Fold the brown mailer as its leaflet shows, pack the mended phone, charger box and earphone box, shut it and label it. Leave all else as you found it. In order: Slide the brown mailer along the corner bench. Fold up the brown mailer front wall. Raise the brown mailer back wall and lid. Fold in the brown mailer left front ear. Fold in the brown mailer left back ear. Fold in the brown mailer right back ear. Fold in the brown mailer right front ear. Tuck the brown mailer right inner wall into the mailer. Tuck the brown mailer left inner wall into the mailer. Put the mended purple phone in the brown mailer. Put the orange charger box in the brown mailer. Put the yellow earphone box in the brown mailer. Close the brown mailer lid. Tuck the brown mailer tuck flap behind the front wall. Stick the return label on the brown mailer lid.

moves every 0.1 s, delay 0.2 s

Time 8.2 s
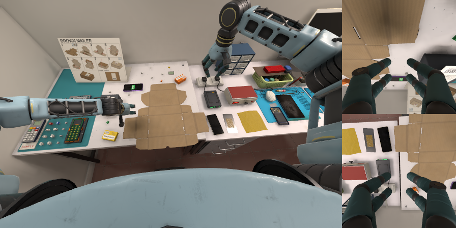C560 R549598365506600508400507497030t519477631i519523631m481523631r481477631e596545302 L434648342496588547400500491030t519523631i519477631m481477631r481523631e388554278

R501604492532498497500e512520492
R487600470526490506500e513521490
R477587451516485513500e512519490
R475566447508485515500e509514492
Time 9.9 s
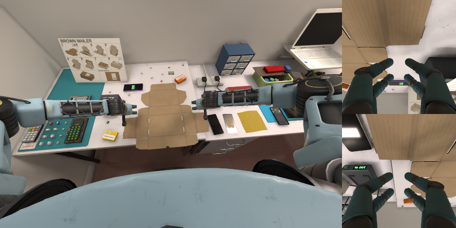C560 R544659358495589546400500491016t519483630i519516629m481516629r481484629e597563301 L434659348495588546400500491017t519517630i519484630m481484630r481516630e393563282

R499515498501500500500i500502501m500502501r500498501 L500516498i500498501m500498501r500503501
R501510488 L501510488
R502505478 L502505478
R503502470 L503501471
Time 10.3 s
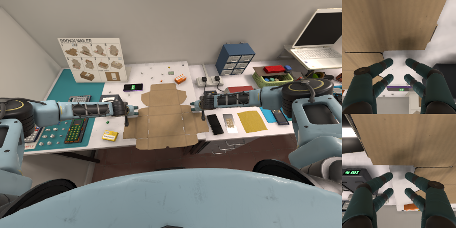C560 R544666360495588546400499491023t519480631i519520631m481520631r481480631e594566301 L434666350496588547400500491023t519520631i519481630m481481630r481519631e395566284

R504502465 L503501466
R503502465 L503501466
R503502465e511501491 L503501467i500499500
R503502468i500502501 L502501469i500499501
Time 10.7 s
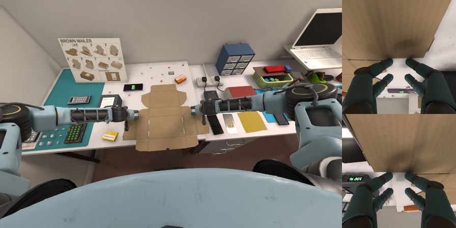C560 R545666352495588547400499491023t519480631i519519631m481520631r481480631e599568298 L435667342496588547400500491023t519520631i519481631m481480631r481520631e391567280

R503502471t500499500 L503501472t500500501
R503502475500501499500 L502501476i500498501e494499493
R502502479 L502501481
R502502485i500503501 L501501487
